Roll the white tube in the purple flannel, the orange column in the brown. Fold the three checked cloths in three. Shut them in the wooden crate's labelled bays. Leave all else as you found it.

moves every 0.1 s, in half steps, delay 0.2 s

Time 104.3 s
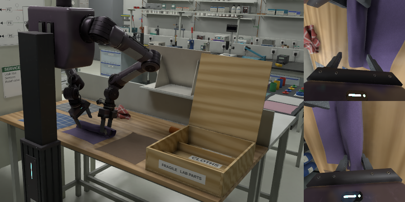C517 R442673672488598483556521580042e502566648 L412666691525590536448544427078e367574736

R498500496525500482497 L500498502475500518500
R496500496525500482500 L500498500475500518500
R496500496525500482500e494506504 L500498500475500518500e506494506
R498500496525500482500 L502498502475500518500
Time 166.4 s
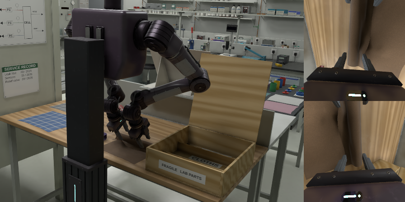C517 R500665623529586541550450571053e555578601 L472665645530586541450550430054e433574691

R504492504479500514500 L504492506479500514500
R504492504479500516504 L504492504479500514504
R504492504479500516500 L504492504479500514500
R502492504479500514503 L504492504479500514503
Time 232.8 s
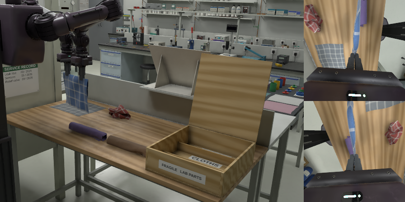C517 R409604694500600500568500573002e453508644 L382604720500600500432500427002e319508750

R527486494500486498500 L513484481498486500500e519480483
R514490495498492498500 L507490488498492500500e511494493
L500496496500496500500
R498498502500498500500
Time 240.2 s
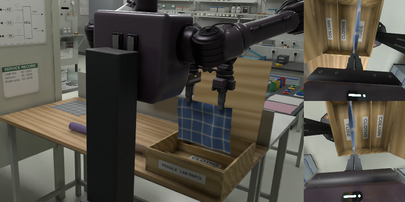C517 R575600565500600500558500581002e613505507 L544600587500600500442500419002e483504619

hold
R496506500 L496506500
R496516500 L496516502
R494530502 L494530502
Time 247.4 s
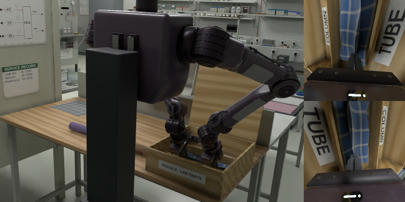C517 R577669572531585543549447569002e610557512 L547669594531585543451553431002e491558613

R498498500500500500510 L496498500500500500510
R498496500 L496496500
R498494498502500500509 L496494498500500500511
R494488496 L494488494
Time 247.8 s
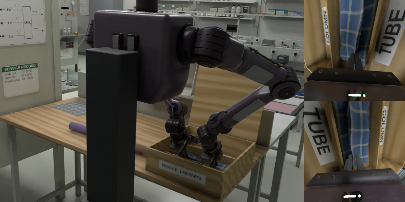C517 R577669572531585543549447569007e610558511 L547669594531585543451553431005e490558613

R493484491 L493484491500500498511
R493482491 L493482491
R491480489500500500504 L491480489
R489474487 L491476489
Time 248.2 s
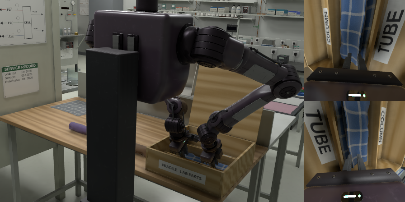C517 R576666571531585543549447569016e611557509 L546667593531585543451553431018e490558614

R491472487498500498503 L491472489500500502504
R493470491498500500500 L491470489500500502500
R492470495494500504504 L492470493494500504505
R498470502485500509500 L498468502485500509500e491474515
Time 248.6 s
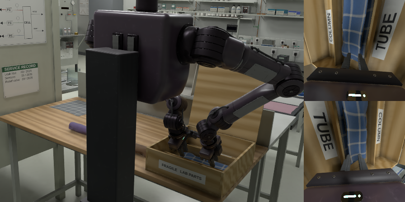C517 R575661569531585543549447569023e612555507 L544661591531585543451553431022e488557615

R503468508479500514504 L503468508479500514504
R507466511477500516500 L505468510477500516500
R507468509477500516504 L505466510477500516504
R505468510477500516500 L505466510477500516500
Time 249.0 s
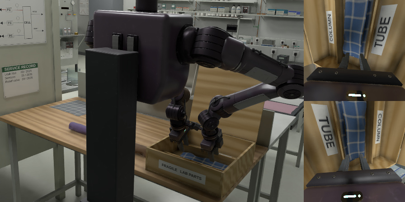C517 R575655569525590535552457574031e613555502 L544655591525591534448542426031e485553618

R505464510475500516505 L505466510479500516505
R505464510475500516500 L503466510479500516500
R505466508477502514503e497476536 L505466508477500516503
R501470508481500513500e495474538 L503468508479500514500
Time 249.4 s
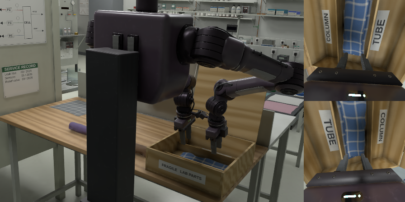C517 R577647572512598518556478580040e613552506 L546647593513598518443522421040e483548621

R502474506483500511500e498472532 L504474506485500511500
R500482502487500509500e496480526 L502482504489498507500
R500488502e497488516 L498490500494500504500
Re497494510 L498494498498500502500
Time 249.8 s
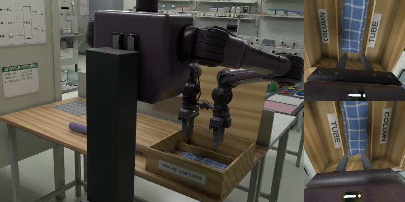C517 R578641574502600503558496582043e613547513 L548641596502600503442504419043e484544622

R496498498500500500500 L498498498
hold
hold
hold
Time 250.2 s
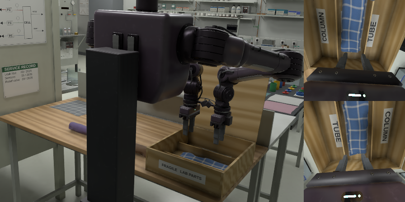C517 R578640574500600500558500582043e613545514 L548639596500600500442500418043e484543622

R498498500
L496500500
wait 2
L496498500
B501502500
B502506501
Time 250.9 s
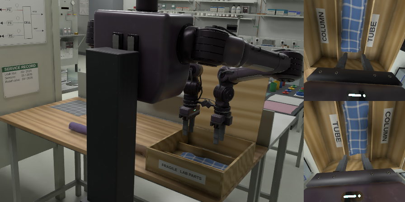C517 R578640574500600500558500582043e613545514 L548640596500600500442500418043e484544622

B503511501
B505516502
B507522502
B508527503
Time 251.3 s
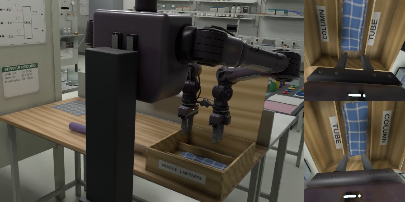C517 R576640577500600500558500582043e611545517 L546640598500600500442500418043e482544624

B509531503
B511535504
B513540505
B513544505
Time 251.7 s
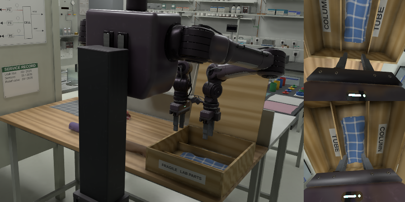C517 R567640588500600500557500582043e604545527 L536640610500600500443500418043e474544633

B514548505
B516551505
B517554506
B517558507
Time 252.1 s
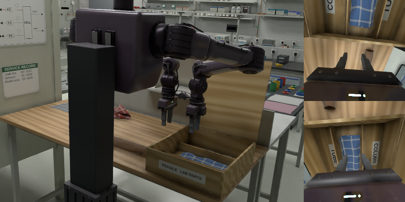C517 R554640606500600500556500583043e591545545 L522640627500600500444500417043e460544649

B518560507
B519562506
B520565507
B520567507
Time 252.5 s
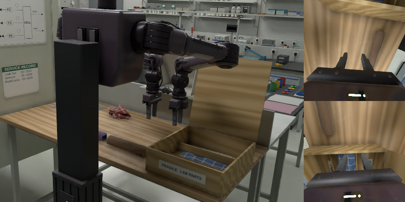C517 R535640629500600500554500584043e575545568 L503640649500600500446500416043e441544669

B520567507
B521568508
B521568508
B521569507
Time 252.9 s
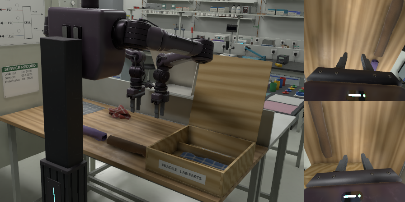C517 R513640654500600500552500585043e554545594 L481640674500600500448500415043e419544693

B521568507
B521568508
B520566508
B519565507
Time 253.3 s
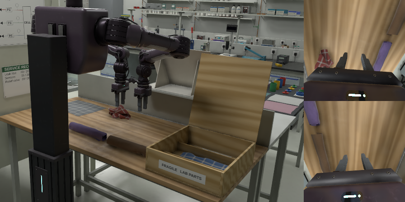C517 R491640680500600500550500587043e533545621 L458640699500600500450500413043e395544716

B519564506
B519562506
B518559507
B517555507
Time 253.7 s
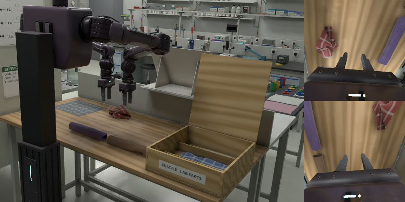C517 R468640704500600500548500588043e512545646 L435640722500600500452500412043e372544738

B516552506
B515549505
B514546504
B513542504
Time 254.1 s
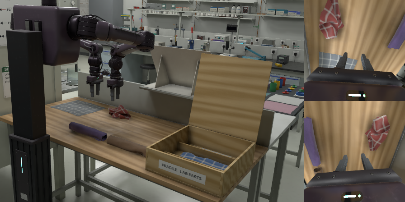C517 R449640724500600500546500589043e493545667 L416640742500600500454500411043e352544757

B511538504
B510533504
B509528503
B507523503
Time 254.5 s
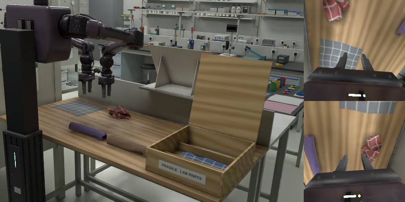C517 R434640739500600500545500589043e479545683 L401640756500600500455500411043e336544771

B505518502
B504514501
B503509501
hold
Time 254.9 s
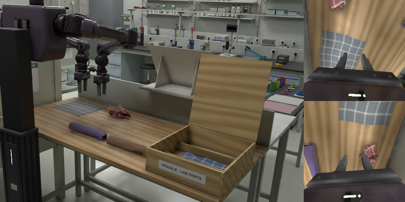C517 R427640746500600500545500589043e471545692 L393640763500600500455500410043e327544778

hold
hold
hold
hold
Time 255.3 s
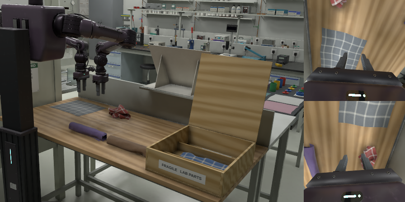C517 R426640747500600500544500590043e469545694 L392640764500600500456500410043e325544780

hold
hold
R496508500e498510504 L496508500e502510500
R498524498e498526504 L498524498e502526500
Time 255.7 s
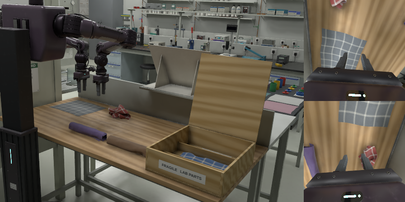C517 R426640747500600500545500590043e469545694 L392640764500600500456500410043e326544780

R500538498e498540502 L498538498e502540498
R500544498e498544502 L500546498e504544498
R498546498e498544504 L498546500e504544498
R496540498e498542504 L496538498e500542500
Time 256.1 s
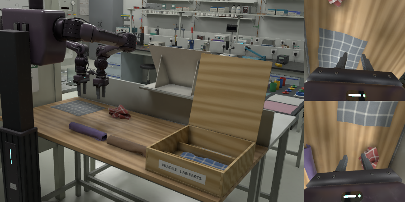C517 R426646747500600500545500590043e469550694 L392646764500600500456500410043e326549780

R496522500e500532502 L496522498e500532500
R498506498
hold
hold
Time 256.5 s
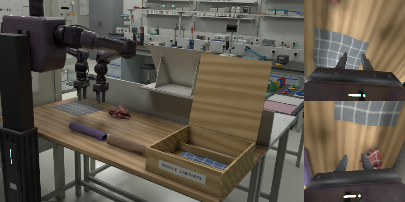C517 R426654747500600500544500590043e469559694 L392654764500600500456500410043e326557780

hold
hold
R494500500500504500500 L498500504500504500500
R488500499500508500500 L497500508500508500500
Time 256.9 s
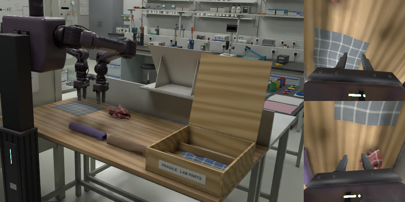C517 R426653747500600500545500590043e469559693 L392654764500600500456500410043e325557780

R482500501502514500500 L497502514500514500500
R476502502502520502500 L496504522500520500500
R470504502502526502500 L496504528500526500500
R466504503504530500500 L495504534500530500500
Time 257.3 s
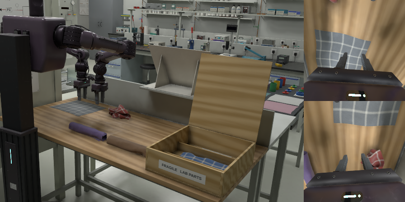C517 R423654747500600501552499586043e469560694 L392654767500600500448500414043e325557780

R462504503504532502500 L495504536500532498500
R464504503504532502500 L495504534500532498500
R464504503504532502500 L493504534500532500500
R466506501502532502500 L495504534500532500500
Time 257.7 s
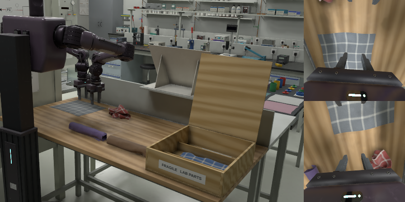C517 R416655749498600503570499571043e467563696 L392655774500600500430500429043e325555780

R466504501502532502500 L497504534502532500500
R464504503504532502500 L496504532500532500500
R464504503504530502500 L495504534500532500500
R466504501504530502500e483510517 L495504534500532500500
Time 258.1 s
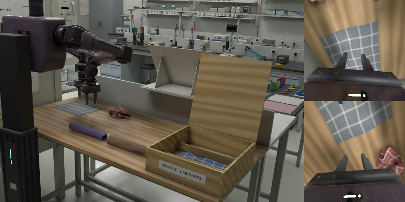C517 R409656749498600506586499552043e464567699 L391657782500600500414500448043e325553781

R466506501502532502500e483508519 L497504534500532498500
R466506503502532502500e480504523 L498506532500530498500
R465506505502532502500e480496527 L500508526500530500500
R467506510504532500500 L504510522502532500500
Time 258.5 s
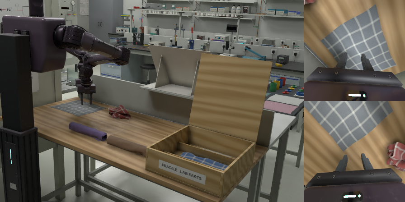C517 R401658750498600508596500529043e460569702 L391658790500600499404500471043e326552780

R467510514502532500500 L507510517502532500500e525494490
R467512516500532500500 L507510511500532500500
R469512518500532500500 L511510509500532500500
R469514518500532500500 L512512507500532500500
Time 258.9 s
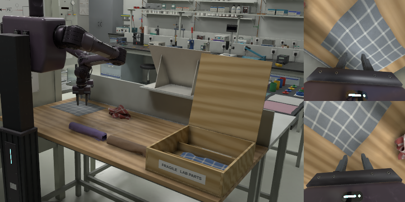C517 R394660753500599510600500505043e455571707 L392661795500600500400500495043e330551779

R468514520500530500500 L512512505500532500500
R468512520502530500500 L514512505500532498500
R469512518502532500500 L512514507502532498500
R469514518500532500500 L514514505502532500500e525526484
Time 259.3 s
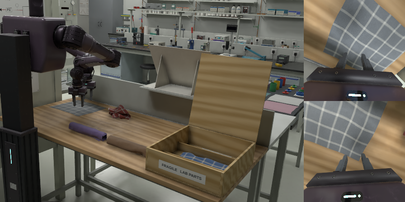C517 R387663758502600510598500480043e446575712 L395664797500600499402500520043e335552777

R468514520500532500500 L514512505500530500500
R468514520500532500500 L512514505500530500500
R471512518500532500500 L510512505500532500500e523524482
R473514516502530500500 L510512503500530500500e520530479
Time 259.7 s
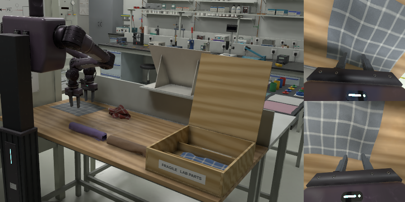C517 R380667763504600509590500457043e437579716 L398667799500600500410500543043e340555774

R479520514502522498500 L510518503500524500500e522532476
R487524513500514500500 L508524503502514500500e526534474
R495522508 L504524500502506500500e522530476
R502514504502502500500 L500516500e515524481
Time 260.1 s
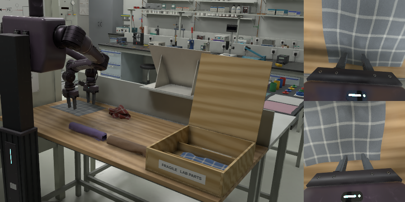C517 R375671767507599508580500440043e428582718 L401671800500600500421500561043e344560771

R502508500 L498508498
L498500496
hold
hold
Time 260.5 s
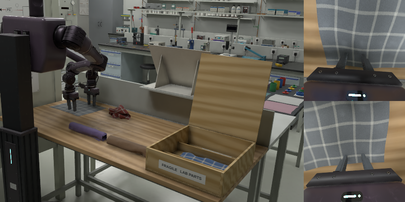C517 R375674768506599508578500438043e426583718 L401675801500600500421500562043e346564768

hold
hold
hold
R502498496 L496496494
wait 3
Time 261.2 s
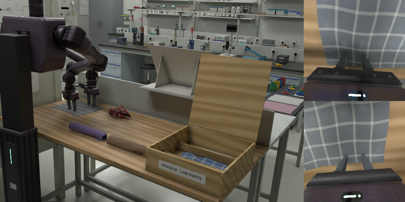C517 R375674768506599508578500438043e426583718 L401674800500600500421500562043e346564768

R498500498 L498500498
R498504498 L498504496
R500510498 L498508496
R500512498 L498510496
R500508498 L498508496
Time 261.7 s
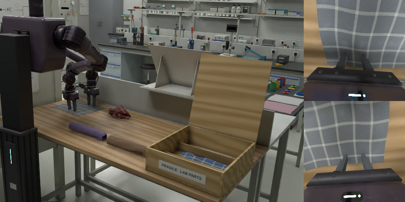C517 R375675768506599508578500438043e426583718 L401675800500600500421500562043e346565768

R500504498 L496504496
R500502496
L496502498
hold
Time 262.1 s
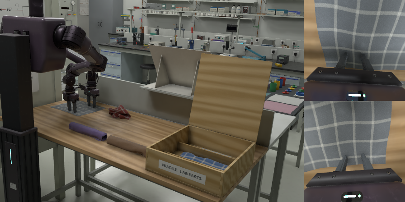C517 R375676768506599508578500438043e426584718 L401677800500600500421500562043e347566766

L496502498500500500500
R500502498498500500495 L496502498500500500494
hold
R500504498500500500500
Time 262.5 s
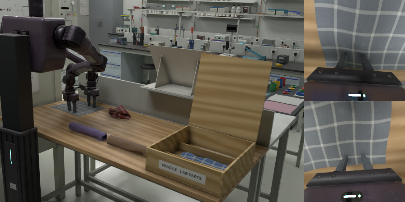C517 R375676768506599509578500438043e426584718 L401677800500600500421500562043e347566766

hold
hold
hold
R500502496500500500494 L496502496500500500496
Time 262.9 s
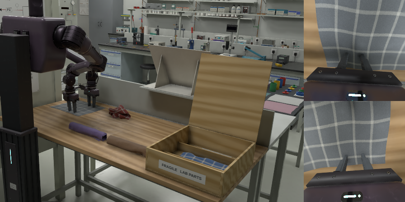C517 R375676768506599508578500438038e425584718 L401677800500600500421500562037e347567766

hold
hold
hold
R500504498500500500496 L496502496500500500494
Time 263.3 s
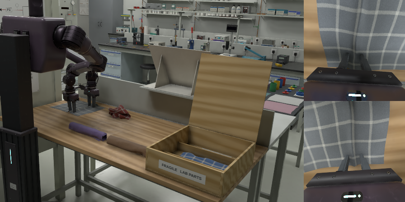C517 R375676768506599508579500438033e426584718 L401677800500600500421500562033e347566766

hold
hold
R500504496500500500494 L496502496500500500495
hold
